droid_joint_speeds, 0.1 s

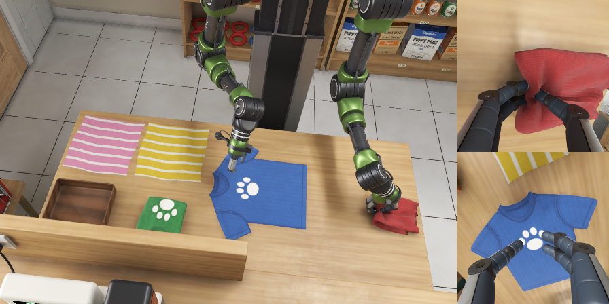R joints -26 -25 132 -28 -78 -135, 336 -151 132, -1 0 -100, -94 34 1, 29, tips 0 -24 146, 12 22 147, -12 22 147. L joints 9 -7 97 -45 -81 -100, 419 369 24, 1 11 -99, 7 99 11, 3, tips 0 9 142, 12 -12 145, -12 -10 144. Torso joints 688. Base. Camera 1111 -173 1356, -56 -1 -83, -7 100 4

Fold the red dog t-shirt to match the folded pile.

[0.00, 0.00, 0.00, 0.00, 0.00, 0.00, 0.77, 0.000, 0.000, 0.000, 0.000, 0.000, 0.000, 0.000, 0.000, 0.000, 0.08, 0.01, 0.25, 0.12, -0.16, -0.26, 1.00, 0.000, 0.000, 0.000, 0.000, 0.000, 0.000, 0.000, 0.000, 0.000, 0.000, 0.000, 0.000, 0.00]
